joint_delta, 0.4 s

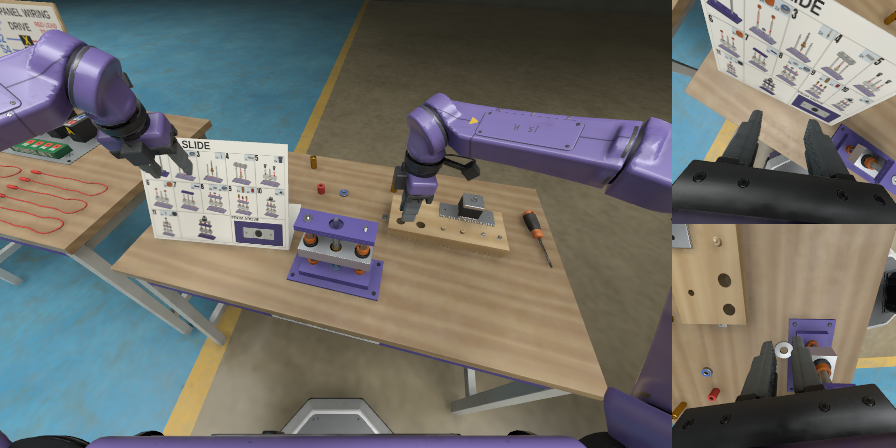R joints 124 36 60 95 87 95 114, 522 -162 212, 1 -1 -100, -100 5 -1, 21. L joints 148 57 46 101 77 94 16, 546 331 314, 34 6 -94, 18 -98 0, 51. Torso joints 685. Base. Head 0 50. Camera 127 0 637, 64 0 -77, 0 -100 0

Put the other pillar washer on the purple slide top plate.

R530409571512542540593498 B500500500
